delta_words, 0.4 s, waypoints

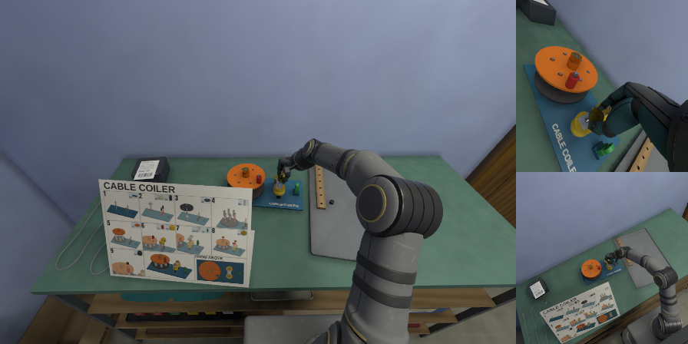R 88 555 573, -16 98 -6, -35 0 94, 12, tips 12 22 104, 13 54 106, 6 37 53. Base. Camera 674, 0 68 74, 100 0 0

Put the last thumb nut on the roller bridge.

R left 3 down 4 ccw 1 close 12t503512497i501488497m500500500 B500500500
